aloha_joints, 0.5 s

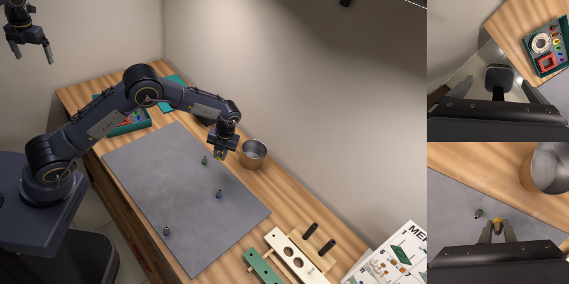R joints 51 36 -17 66 1 61 -50, 313 -685 952, 0 0 -100, -22 -98 0, 23. L joints -28 31 0 79 -18 81 33, 472 57 1154, 0 0 -100, 0 -100 0, 110. Torso joints 574. Base. Camera -399 -638 1791, 68 -1 -73, 11 -99 12
[-0.496, 0.533, -0.004, 1.374, -0.309, 1.414, 0.569, 1.00, 0.884, 0.634, -0.290, 1.147, 0.014, 1.067, -0.877, 0.21, 0.574, 0.000, 0.000, 0.000]

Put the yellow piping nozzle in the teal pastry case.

[-0.497, 0.533, -0.004, 1.374, -0.309, 1.414, 0.570, 1.00, 0.617, 0.533, -0.311, 1.382, -0.084, 0.980, -0.642, 0.18, 0.574, 0.000, 0.000, 0.000]
